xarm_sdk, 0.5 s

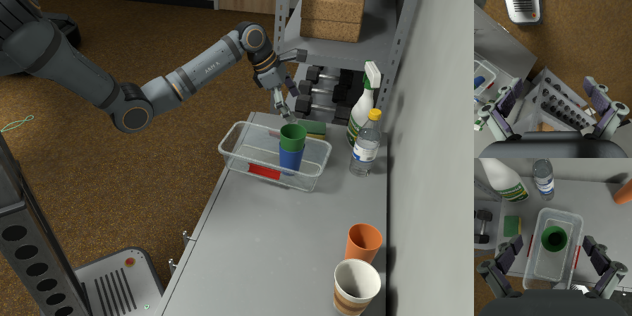R 652 -269 1107, 45 -31 -84, -64 -77 -6, 106. L 403 338 1340, 0 0 -100, 0 100 0, 106. Camera 119 -948 1678, 35 67 -66, 88 -47 -1
right.set_servo_cartesian([651.6, -268.7, 1107.1, -176.1, -32.5, -41.9])
right.set_gripper_position(850)
left.set_servo_cartesian([402.5, 338.4, 1340.2, -180.0, -0.1, 180.0])
left.set_gripper_position(850)

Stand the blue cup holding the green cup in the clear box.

right.set_servo_cartesian([652.0, -269.6, 1127.2, -176.3, -32.4, -41.9])
left.set_servo_cartesian([402.9, 338.2, 1340.1, -180.0, -0.1, 180.0])
